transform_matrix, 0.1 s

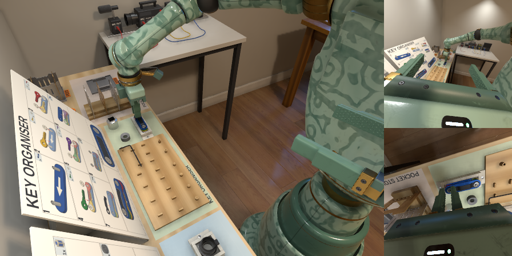R 452 -509 44, 0 -1 -100, 4 100 -1, 15. L 341 17 354, 21 -97 -7, -97 -20 -13, 110. Base. Camera 613 134 577, -37 -63 -69, -87 50 1
right matrix: -0.999 0.041 0.002 0.452 0.041 0.999 -0.010 -0.509 -0.002 -0.010 -1.000 0.044; gripper: 0.015
left matrix: -0.107 -0.971 0.215 0.341 -0.095 -0.205 -0.974 0.017 0.990 -0.125 -0.070 0.354; gripper: 0.110
base: 0.000 0.000 0.000

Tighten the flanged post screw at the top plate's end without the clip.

right matrix: -0.986 -0.168 0.000 0.452 -0.168 0.986 0.003 -0.507 0.000 0.003 -1.000 0.044; gripper: 0.010
left matrix: -0.108 -0.971 0.215 0.341 -0.094 -0.205 -0.974 0.017 0.990 -0.125 -0.069 0.354
